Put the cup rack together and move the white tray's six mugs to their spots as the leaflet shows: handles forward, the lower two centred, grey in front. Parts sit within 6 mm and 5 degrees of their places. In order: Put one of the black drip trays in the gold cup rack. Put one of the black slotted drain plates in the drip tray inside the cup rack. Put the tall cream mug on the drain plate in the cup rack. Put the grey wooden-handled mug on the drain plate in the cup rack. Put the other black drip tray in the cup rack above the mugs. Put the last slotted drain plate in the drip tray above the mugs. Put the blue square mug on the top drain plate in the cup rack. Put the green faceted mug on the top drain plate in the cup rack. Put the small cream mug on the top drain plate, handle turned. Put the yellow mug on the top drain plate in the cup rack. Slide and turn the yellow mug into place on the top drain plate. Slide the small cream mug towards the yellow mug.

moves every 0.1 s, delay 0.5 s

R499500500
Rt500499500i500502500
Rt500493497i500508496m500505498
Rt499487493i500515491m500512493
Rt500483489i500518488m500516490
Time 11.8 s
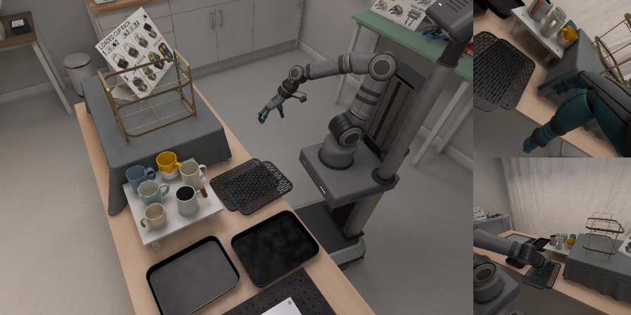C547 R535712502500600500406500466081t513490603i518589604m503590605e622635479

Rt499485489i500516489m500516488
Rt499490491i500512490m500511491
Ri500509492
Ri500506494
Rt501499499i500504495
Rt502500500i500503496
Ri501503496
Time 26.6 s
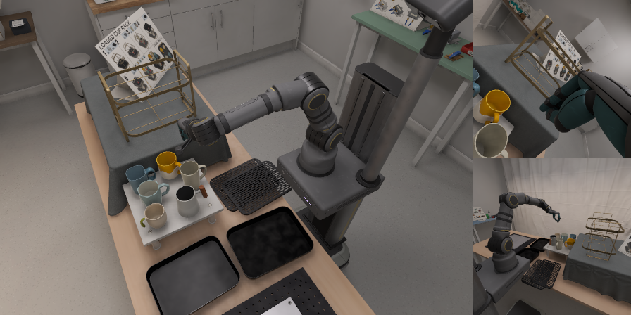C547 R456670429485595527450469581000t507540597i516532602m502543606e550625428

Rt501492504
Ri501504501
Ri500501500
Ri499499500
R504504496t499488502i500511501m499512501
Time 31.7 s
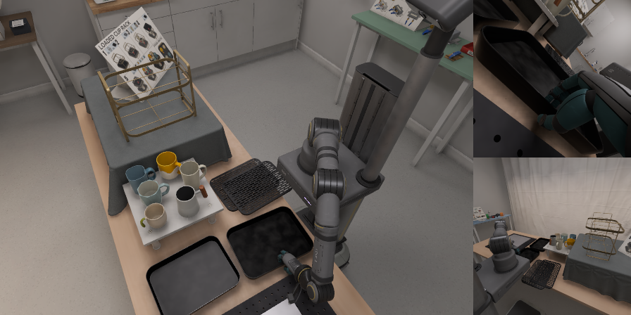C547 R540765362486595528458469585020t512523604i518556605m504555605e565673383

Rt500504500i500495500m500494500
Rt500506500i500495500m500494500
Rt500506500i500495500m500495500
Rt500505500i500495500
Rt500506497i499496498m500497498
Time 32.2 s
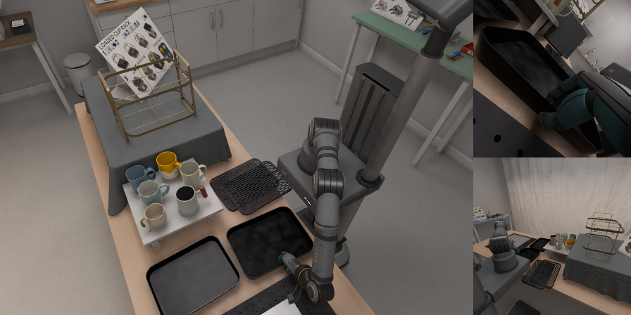C547 R540765362486595528458469585011t513527605i518551605m504549606e565673383

Rt502520491i499488494m500492495
Rt504532481i498481488m501488492
Rt505535479i498479487m501487492
Rm502487492
R499498501
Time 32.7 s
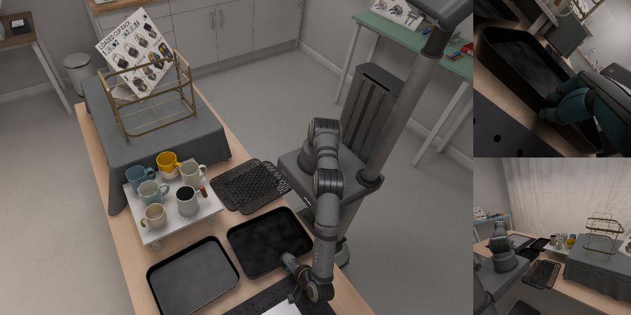C547 R540765362486595528458469585000t513532605i518544606m504543606e565673383

R499488501m501486492
R500477500
R500465500
R500458501
R499454501
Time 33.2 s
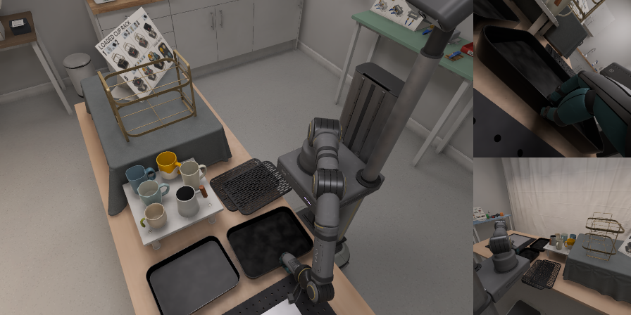C547 R540765362486595528458469585000t513534604i517542604m504543605e565673383

R499454501
R499462501
R500472501t505531481i498477487m501485490
R500484501
hold
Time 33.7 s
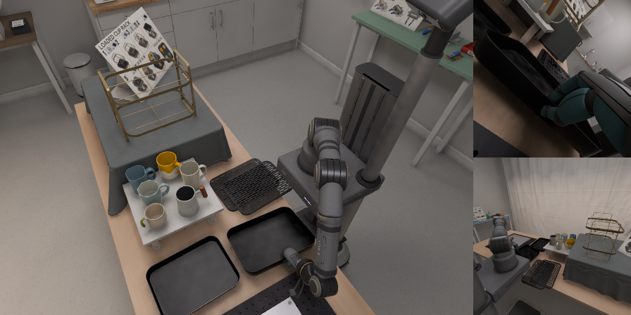C547 R540750362487595527458470586000t513535603i517544605m503543606e565661386

hold
hold
R493488502501499500500
R487474504501497500500
R480458507500496501500e494472518
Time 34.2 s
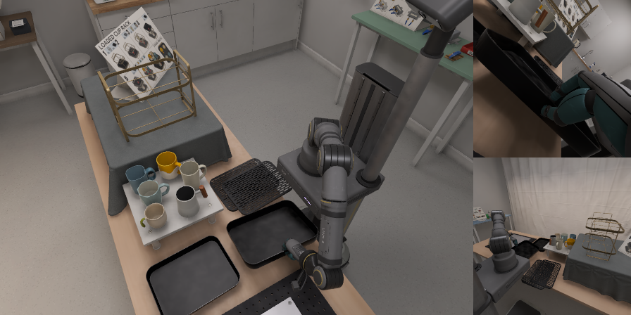C547 R540739362487595527458470586000t513535603i518544605m504543606e566653389

R478448510500495501500
R478443514500496500500
R480441518501497500500
R480442522501498500500
R480443526
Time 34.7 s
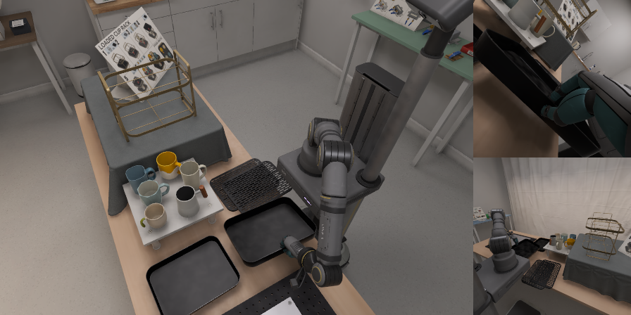C547 R537731363486595527456469584000t513535603i518544605m504543606e565648392

R477446529m501484490
R473450532
R467456535
R462462537
R458468537
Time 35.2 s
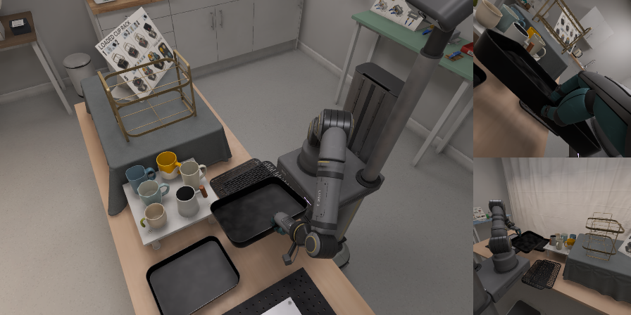C547 R527705371485595526452470582000t513535603i518544605m504543606e565632406

R454474537501501501500
R451479537501501501500
R449484537
R447488537
R446490536
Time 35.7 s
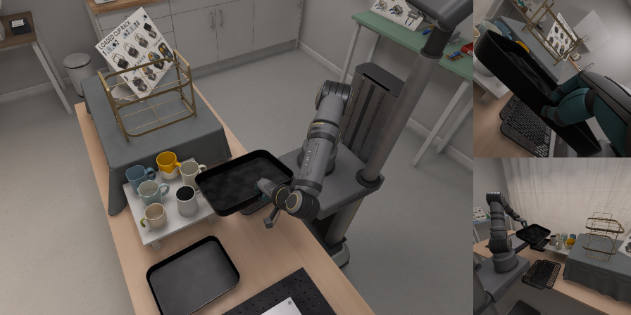C547 R514687385485595526452470582000t513535603i518544605m503543606e565624419

R446492536
R446494536
R446495536
R447495537500498501500
R450494537500497501500m502484489
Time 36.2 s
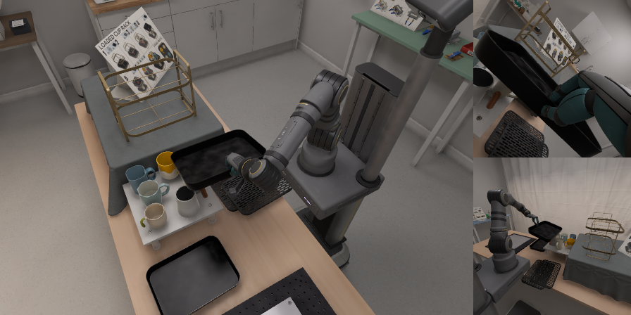C547 R492679402485595527453469583000t513535603i518544605m503543606e562621427

R455493535
R466494528501498501500
R476495520501498501500
R487497510
R495498504500499501500
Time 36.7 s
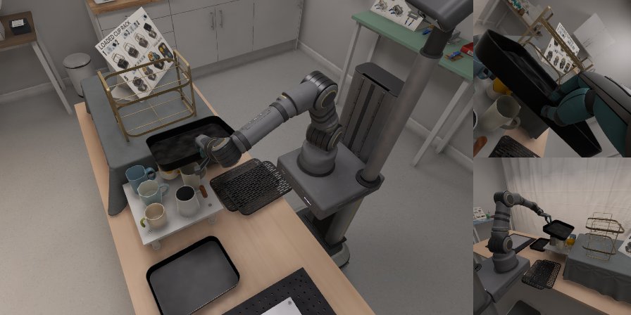C547 R466676420485595527452469582000t513535603i518544605m503543606e554623427

hold
R500499500
hold
R498500502
R494502508500499500500t504530482i498478487m502483489
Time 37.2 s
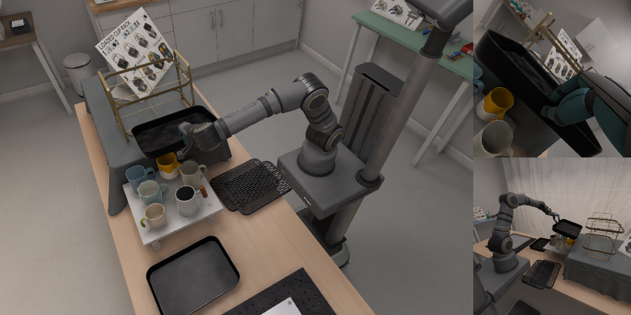C547 R455674429484595527450469581000t513535603i518544605m503543605e549625428

R490504516
R486507523501498500500
R483508528502498501500
R481510531503498502500
R479511534504499503500
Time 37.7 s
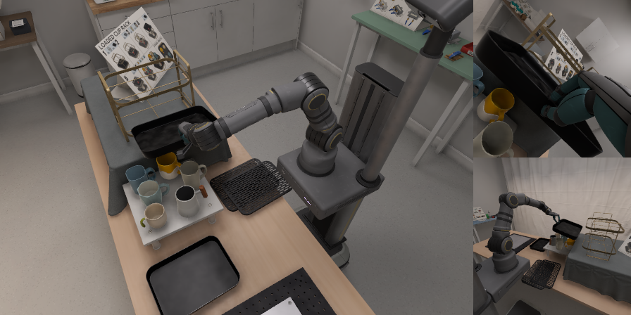C547 R455675429484595526449469581000t513535603i518544605m503543605e549625428

R478512536505500503500
R477512537505500504500
R477512537505500504500
R478512537505500504500
R478513536505499503500
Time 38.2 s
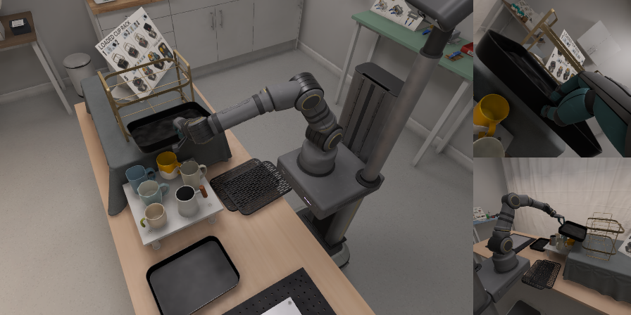C547 R447679442482594528448466578000t513535603i518544605m503543606e546626429

R477513537505500503500
R477512537505500503500
R477512537505500504500
R477512537505499504500
R478512535504499503500
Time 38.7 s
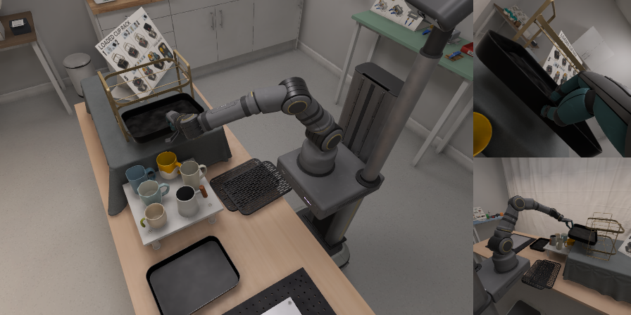C547 R438684457478591535450459576000t513535603i518544605m503543606e540630430

R482514529501500501500m502483488
R487515521498500500500
R493514511499500500500
R497513505501500501500
R499513501504500502500
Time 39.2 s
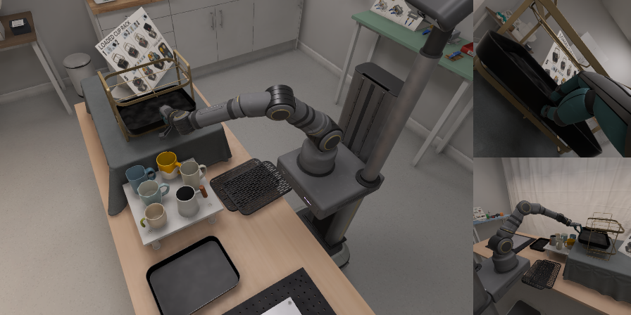C547 R426691476474587541451451572000t513535603i518544605m503543606e528639432

R499512500505500503500
R500508500
hold
hold
hold
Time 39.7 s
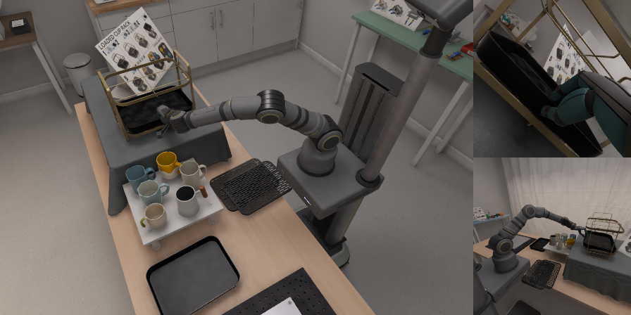C547 R423698481474587541452451573000t513535603i518544605m503543605e524644434

R500502500t501516493i499488494m501490494
R500501500t500499500i500499500m500499500
Ri500501500m500501500
Rt500498500i500501500m501501500
Rt500498500i500501499m501501499
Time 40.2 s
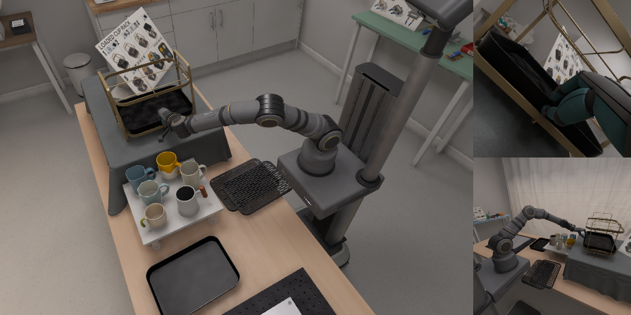C547 R423699481472585544453448571000t513536603i518544605m503543605e523645432

Rt500496500i500501499m500502499
Rt500490501i500506499m501509499
Rt500488502i500507500m500509499
Rt500486503i500505501m501506500
Rt500485503m501501500
R500500499t499484503i500499500
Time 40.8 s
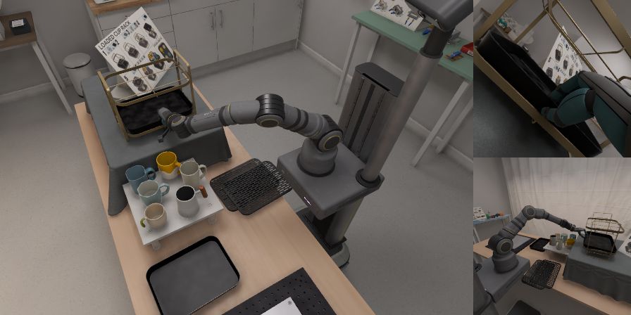C547 R423699481472585544453448571000t513535603i518547605m502546606e523645432

R500490499t499483503i500499500
R501479496t499482503e507489506
R508472487t500493502
R517472474t500506500
R526481460502498498500t500510499
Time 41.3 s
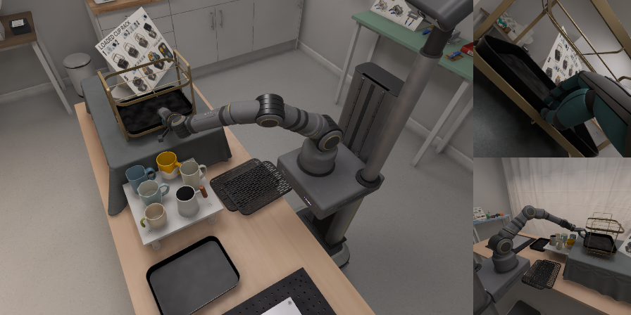C547 R423699482472585544453448571009t513532602i518554606m503554605e523645432

R534490453505497496500t500504499i500504500m500504500
R542502448511493490500t500499499i500506500m500506500
R548511447517489485500m500505500
R551517446522486482500
R552520446524484480500
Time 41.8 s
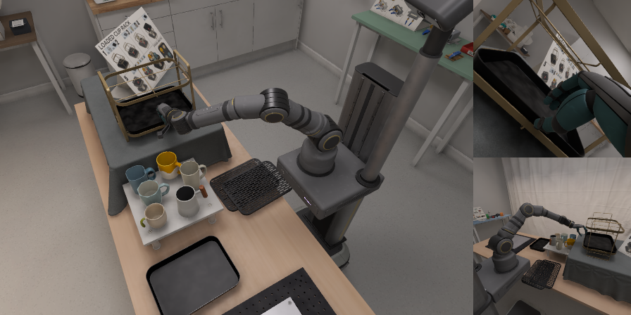C547 R427689475472585544453448571021t513519605i518553606m504553605e530637431

R552522446525484479500
R551523447525485478500
R551524448524485478500
R552525449524485478500
R554526451524485478500
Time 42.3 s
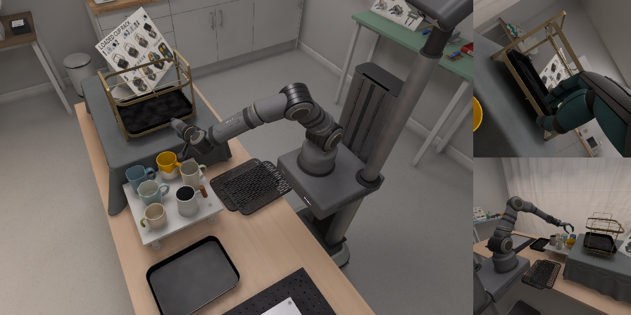C547 R444691455478580556436445553025t512521604i518558606m504558605e542630424

R555527452525485478500
R557528454525485479500
R559528456525485479500
R561528459524485479500
R563529461524486479500
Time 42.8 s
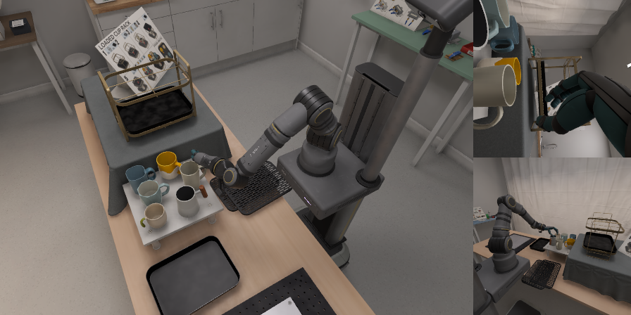C547 R470702429484557581409460510026t512521604i518559606m504559605e553629415

R561528465523486481500
R557525469521487483500
R544520478517490486500
R531514486512493490500
R516507493
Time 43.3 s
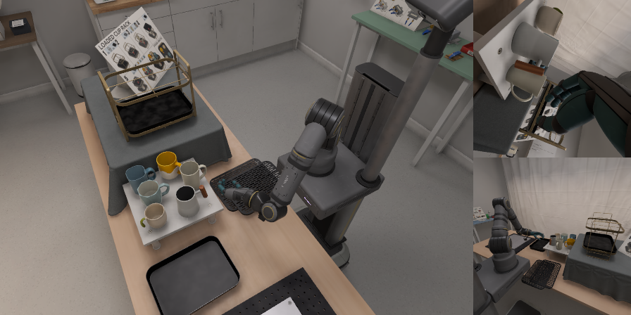C547 R497713409476529593403493477026t512520604i518559606m504559605e560633405

hold
hold
hold
hold
B498495500
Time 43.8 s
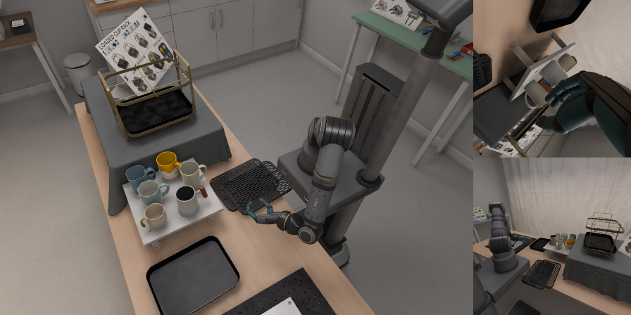C547 R517722398465510593409521463026t512520604i518559606m504559605e565638399

B495486500
B491475500
B488466500
B485457500
B482450500
B479444500
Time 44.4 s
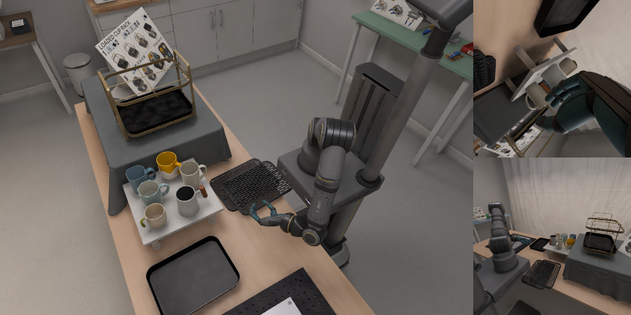C547 R518722398464509593410523463026t512520604i518559606m504559605e565639401

B478440500
B477437500
R499500500 B477436500
B477436500
B478439500
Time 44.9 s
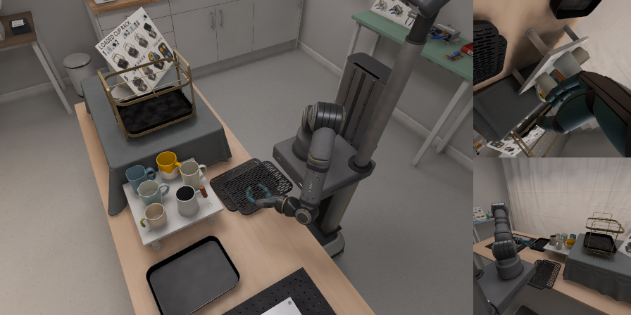C547 R514722421464510593410523463026t512520604i518559606m504559605e561639426

B480444500
B482450500
B484457500
B487465501
B491475501
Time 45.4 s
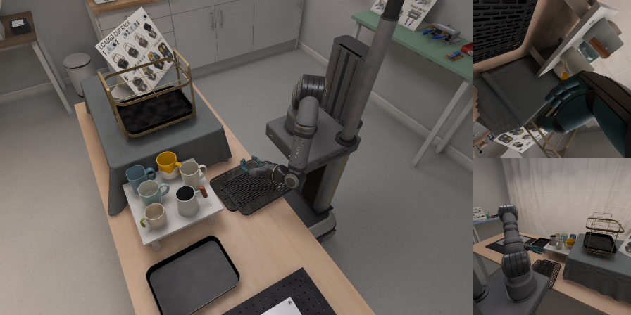C547 R508722457464510593410523463026t512520604i518559606m504559605e556639462

B495485500
hold
hold
hold
hold
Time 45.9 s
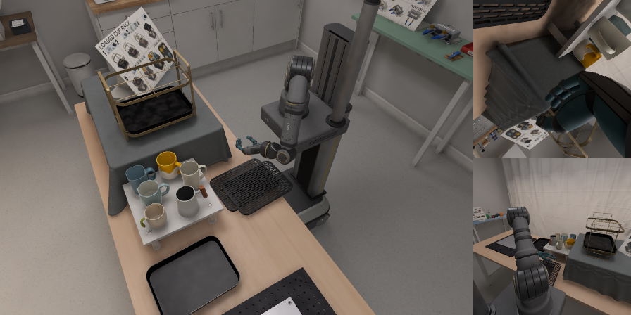C547 R505722482464510593410523463026t512520604i518559606m504559605e552639484

hold
R511505495504497497500
R525511489509494493500
R543519481515489489500
R555524476520486486500
